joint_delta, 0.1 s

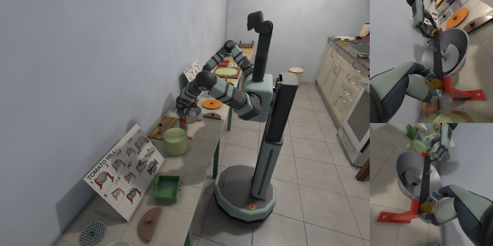R joints 138 26 21 110 -1 -15 -66, 499 -118 943, 1 0 -100, 49 87 1, 30, tips 12 18 104, 20 60 105, 5 61 105, -8 34 55. L joints 137 26 23 111 1 -13 -64, 497 109 943, 1 -1 -100, -52 85 -1, 30, tips 13 -18 105, 20 -61 105, 5 -61 105, -8 -34 55. Torso joints 701. Base. Camera 67 1083 1629, 32 -75 -57, -93 -36 -5

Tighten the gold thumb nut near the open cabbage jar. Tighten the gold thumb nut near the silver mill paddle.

R500500500500500500500499t500500500i500500500m500500500r500500500 L501499501502500501501499t500501500i500500500m500500500r500500499 B500500500
